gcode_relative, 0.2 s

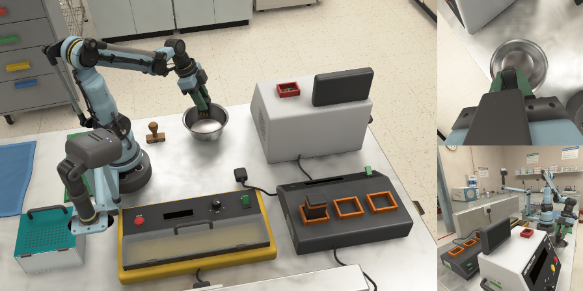R 272 155 109, 32 -14 -94, -39 -92 0, 30. Camera 187 -944 1046, 8 69 -72, 99 -16 -5

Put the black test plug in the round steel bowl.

G91 G1 X3.8 Y0.2 Z-25.7 A0.0 B0.0 C0.0 S0.0
